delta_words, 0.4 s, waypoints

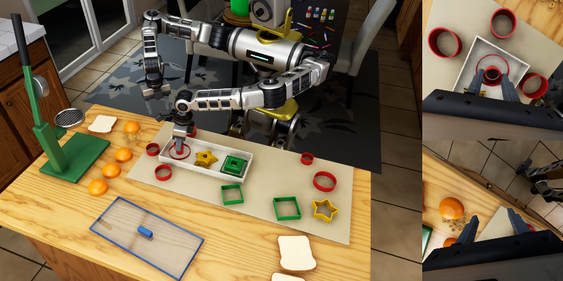R -229 821 1048, 0 100 0, 91 0 42, 64. L -128 841 855, -17 99 2, 10 0 100, 38. Base. Camera 1843, 0 69 72, 100 1 0

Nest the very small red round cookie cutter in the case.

R right 1 L down 19 away 1 ccw 1 close 11 B500500500
